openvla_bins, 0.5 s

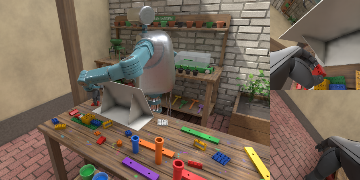R 98 -350 1909, 2 92 40, -94 -11 32, 96, tips 15 -12 123, 21 106 124, 4 106 125. L -243 77 1096, 3 92 40, -2 40 -92, 25, tips 15 -27 124, 23 -67 125, 6 -67 125. Base. Camera 654, -2 -92 -40

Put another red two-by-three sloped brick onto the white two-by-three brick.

128 128 128 128 128 128 255 128 128 128 128 128 128 128 128 128 50 144 165 130 193 157 28 128 128 128 128 128 128 128 128 128 128 128 128
